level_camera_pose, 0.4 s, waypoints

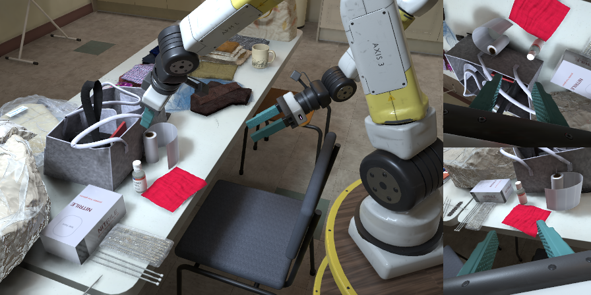R 83 627 939, -87 47 -13, -11 7 99, 64. L -179 523 858, -35 82 45, -40 30 -87, 50. Camera 829, -1 59 81, 100 1 0
R521657485413547487489507599064 L455631464465582545460530413050

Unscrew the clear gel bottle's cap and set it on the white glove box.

R493670479412548498500504600064 L449641471479594528408490462050
